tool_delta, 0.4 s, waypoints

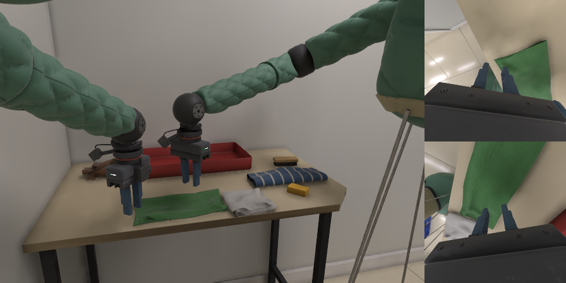R -62 348 799, 1 100 0, -81 1 59, 29. L -199 361 668, 0 100 0, 39 0 92, 29. Base. Camera 417, 0 28 96, 100 0 0

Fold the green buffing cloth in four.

R512537494500500471500 L498498497500500532500 B500500500
